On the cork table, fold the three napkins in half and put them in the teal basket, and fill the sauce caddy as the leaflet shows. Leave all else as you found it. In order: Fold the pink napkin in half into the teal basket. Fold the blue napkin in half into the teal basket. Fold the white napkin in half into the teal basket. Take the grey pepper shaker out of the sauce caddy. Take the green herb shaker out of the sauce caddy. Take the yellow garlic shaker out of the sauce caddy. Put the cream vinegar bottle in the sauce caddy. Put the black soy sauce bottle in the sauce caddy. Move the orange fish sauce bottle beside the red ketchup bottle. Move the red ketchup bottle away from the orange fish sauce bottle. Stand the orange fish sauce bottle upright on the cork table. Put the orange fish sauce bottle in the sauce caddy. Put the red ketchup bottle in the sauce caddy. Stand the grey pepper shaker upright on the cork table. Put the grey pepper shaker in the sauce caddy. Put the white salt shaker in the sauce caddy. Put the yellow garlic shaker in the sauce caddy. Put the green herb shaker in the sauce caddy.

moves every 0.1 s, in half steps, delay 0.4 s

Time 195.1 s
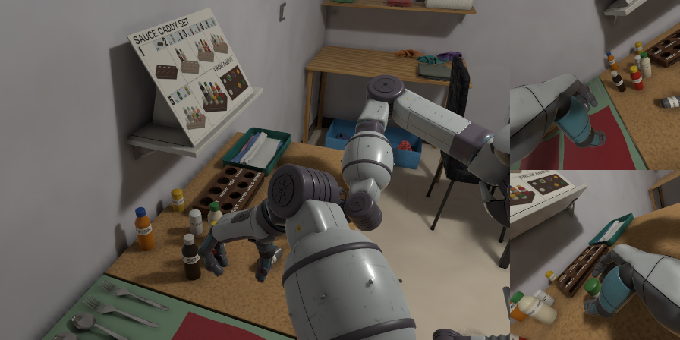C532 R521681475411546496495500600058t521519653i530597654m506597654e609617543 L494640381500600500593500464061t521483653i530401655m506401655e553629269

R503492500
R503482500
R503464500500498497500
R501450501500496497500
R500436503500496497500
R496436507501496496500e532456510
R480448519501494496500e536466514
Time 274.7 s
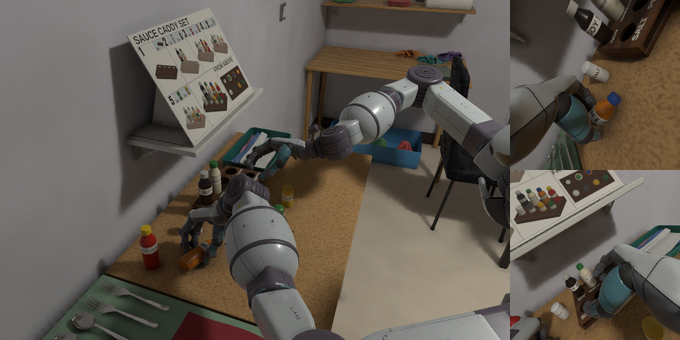C532 R504657497424553462455500589063t522516653i530599655m506600655e646614561 L463686439471591469574500432036t522473653i530418655m506416654e524643326

L500498500t501486497
L500494500
L500492500t501486497
L500490500t501490498i499507498m500503499
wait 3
Lt501489498
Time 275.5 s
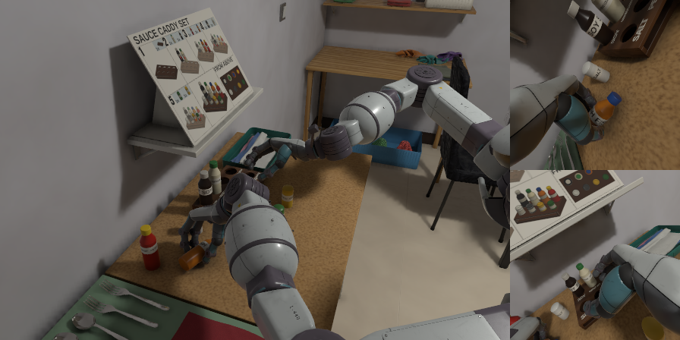C532 R504657497424553462455500589063t522516653i530599655m506600655e646614561 L463685439471591469574500432036t522473653i530418655m506416654e524642326

Lt501488498i500509498
Lt501486498m500504499
Li500510498
Lt501486497
Li500510497
hold
Le500488500
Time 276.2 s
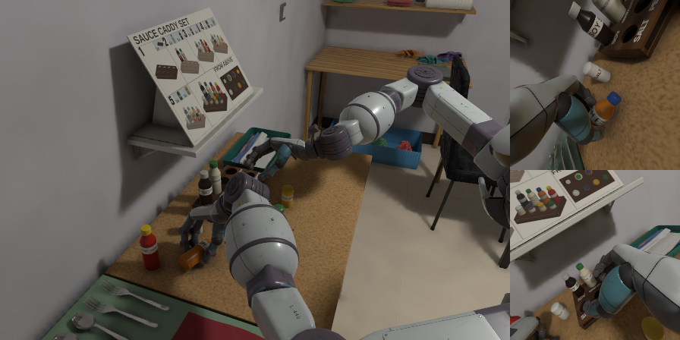C532 R504657497424553462455500589063t522516653i530599655m506600655e646614561 L463685439471591469574500432036t522473653i530418655m506416654e524642326

Le500466497
Le500448497
Le501440499
L500496500501498499500e503440500
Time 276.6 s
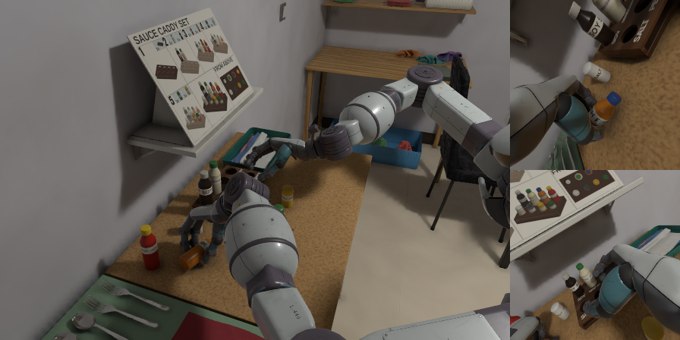C532 R504657497424553462455500589063t522516653i530599655m506600655e646614561 L463685439471591469574500432036t522473653i530418655m506416654e524642326

Le503444503
Le504442504
Le506440505
Le506450505
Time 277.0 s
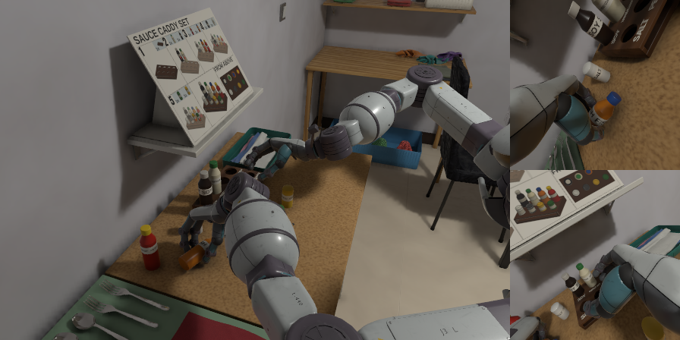C532 R504657497424553462455500589063t522516653i530599655m506600655e646614561 L463685439472591469574500433036t522473653i530418655m506416654e524630326

hold
hold
hold
hold
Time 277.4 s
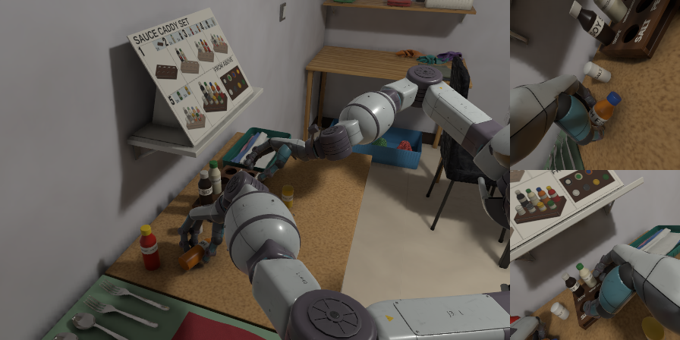C532 R504657497424553462455500589063t522516653i530599655m506600655e646614561 L463685439472591469574500433036t522473653i530418655m506416654e525619327

hold
L501496499503500500500
L501492499506498500500
L501486499511496497500
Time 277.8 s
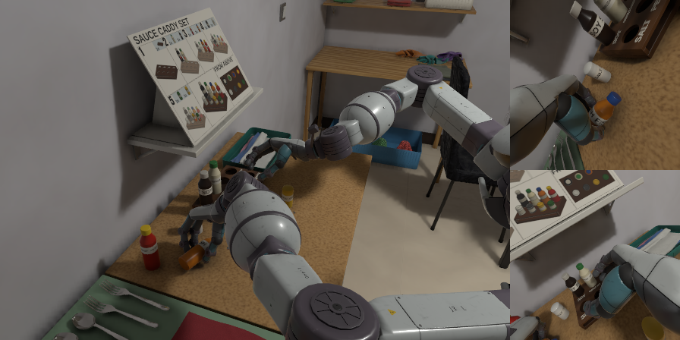C532 R504657497424553462455500589063t522516653i530599655m506600655e646614561 L463685439472591469574500433036t522473653i530418655m506416654e525619327

L503480497515494495500
L503476497518492495500
L503474497519490493500
L504478496522490493500e507500471
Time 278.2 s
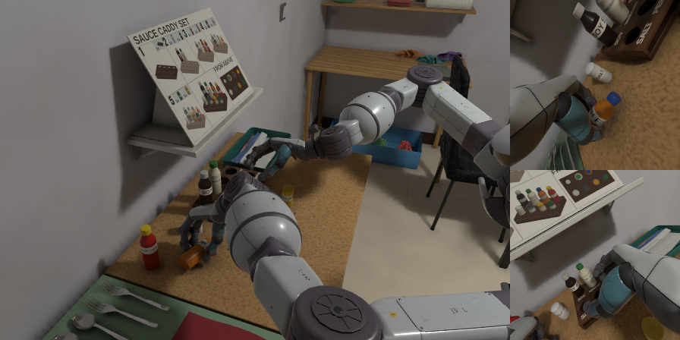C532 R504657497424553462455500589063t522516653i530599655m506600655e646614561 L464683439474593473575502434036t522473653i530418655m506416654e526619325

L503484494524490492500
L503488494524490492500
L503490494522490493500
L503490494522490493500
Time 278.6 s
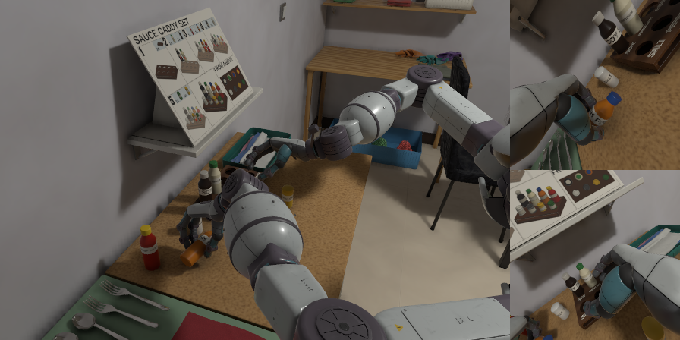C532 R504657497424553462455500589063t522516653i530599655m506600655e646614561 L465679439479597486580508440036t522473653i530418655m506416654e527620320

L503490494522490493500
L503488494524490492500
L505490494524490492500
L504490493522490493500
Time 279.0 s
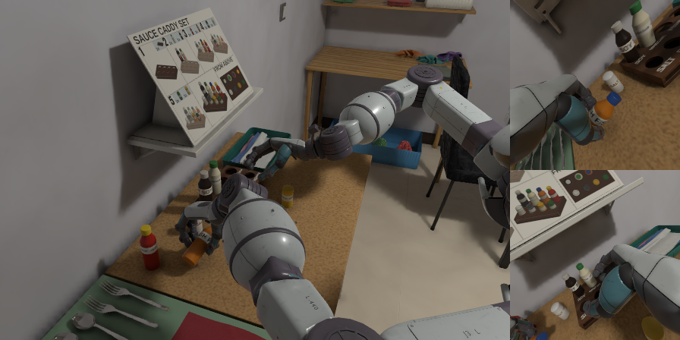C532 R504657497424553462455500589063t522516653i530599655m506600655e646614561 L465677438485599500584513448036t522473653i530418655m506416654e528623313

L503490494522492493500e510510471
L503492494522490493500
L503490494524490492500
L504492493524490492500
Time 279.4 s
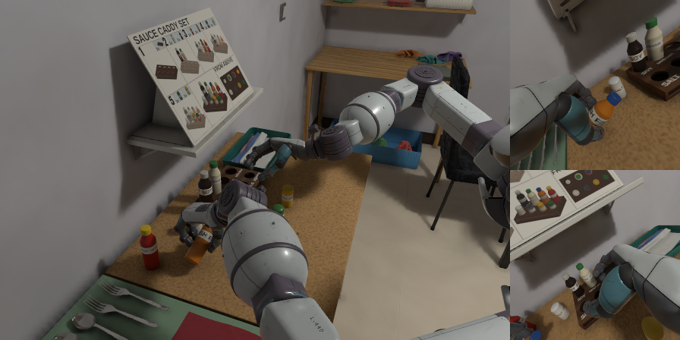C532 R504657497424553462455500589063t522516653i530599655m506600655e646614561 L466675438489598514588516455036t522473653i530418655m506416654e530626307

L504492493522490493500
L505494494522490493500
L504494496522490493500
L504498496522490493500t502485497i499508498m500504498
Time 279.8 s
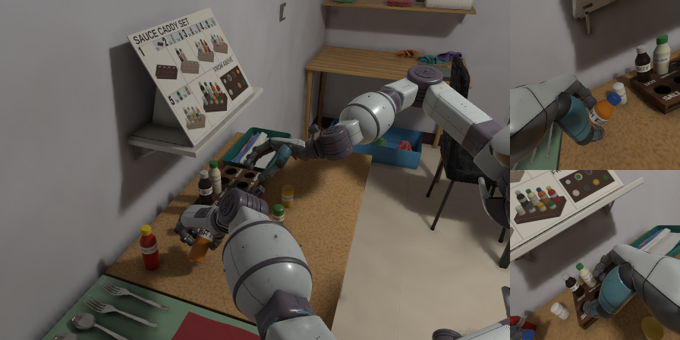C532 R504657497424553462455500589063t522516653i530599655m506600655e646614561 L467673437493595531592518465036t522473653i530418655m506416654e532629302

L504500496522490493500e512516475
L504500493522492493500
L505500494524492492500
L505502494524490492500
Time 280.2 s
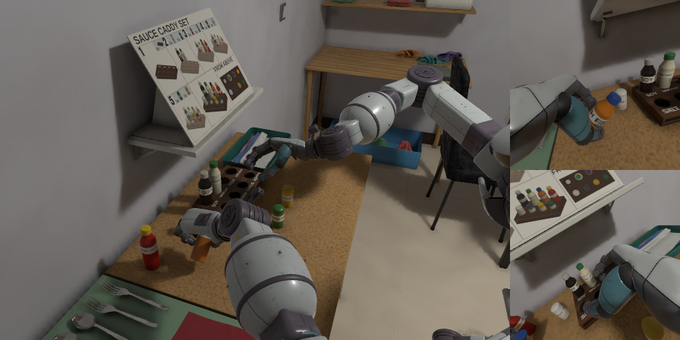C532 R504657497424553462455500589063t522516653i530599655m506600655e646614561 L468672437495590543595518474036t522473653i530418655m506416654e534634297

L507502495522490493500
L504502496522490493500
L505502494522490493500
L507502495524490492500
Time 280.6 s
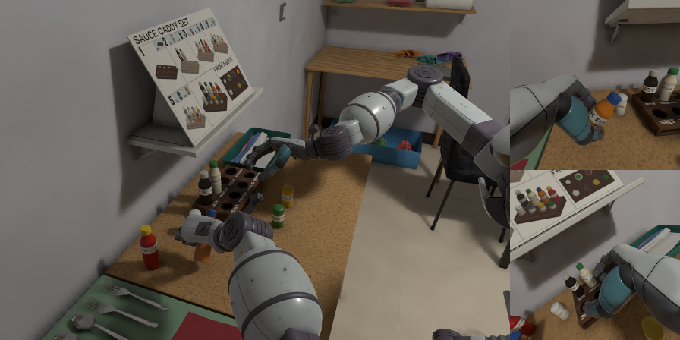C532 R504657497424553462455500589063t522516653i530599655m506600655e646614561 L469672437496581559597516484036t522473653i529418655m506416654e537638292

L507502495522490493500e511522485
L504504496522490493500e511520485
L506502497522490493500
L506502497524490492500
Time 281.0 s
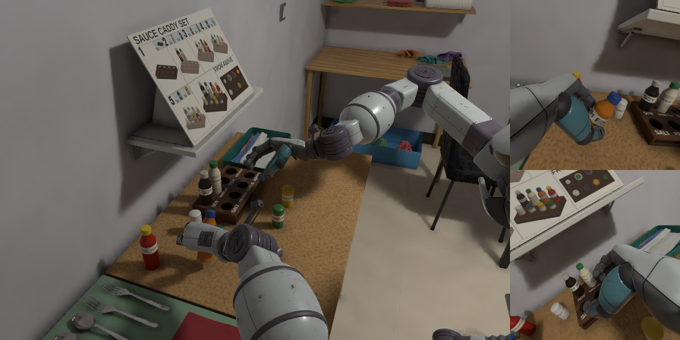C532 R504657497424553462455500589063t522516653i530599655m506600655e646614561 L470672436495571570599513494036t522473653i529418655m506416654e539644288

L507502495524490492500
L505504494522490493500
L506506497522490493500
L504514498521492495500
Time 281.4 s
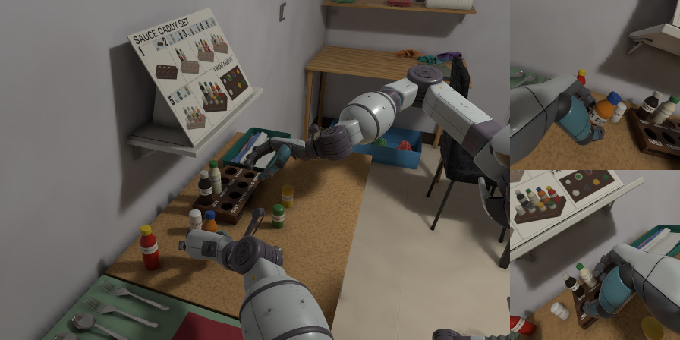C532 R504657497424553462455500589063t522516653i530599655m506600655e646614561 L471672436493559580600508503036t522473653i529418655m506416654e541648285

L503520500518492495500
L501520499513494495500
L500512500508496497500
L500506500
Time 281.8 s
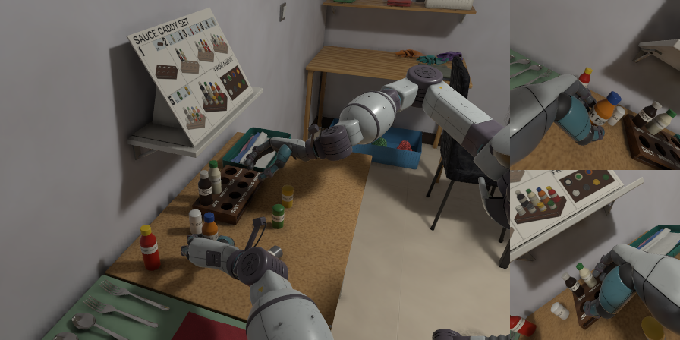C532 R504657497424553462455500589063t522516653i530599655m506600655e646614561 L472674435490547588600503510036t522473653i529418655m506416654e544656283

L501502501501500501500
hold
hold
hold
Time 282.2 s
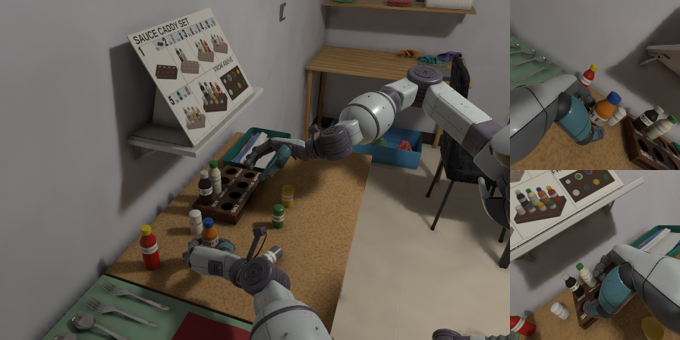C532 R504657497424553462455500589063t522516653i530599655m506600655e646614561 L472676435489542590599500512036t522473653i529418655m506416654e545660283

L500502500t500485497
L500504500
L500506500e499496501
L501506499
L500506497
L501508499
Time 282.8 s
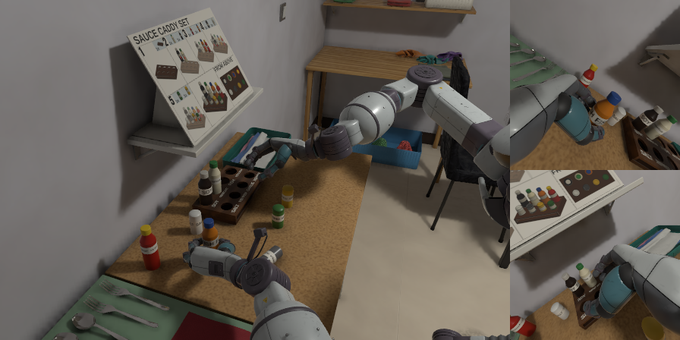C532 R504657497424553462455500589063t522516653i530599655m506600655e646614561 L472676436489542590599501512036t521473653i529418655m506416654e545661283

L500506500
L500506500
L500506500
L500500500
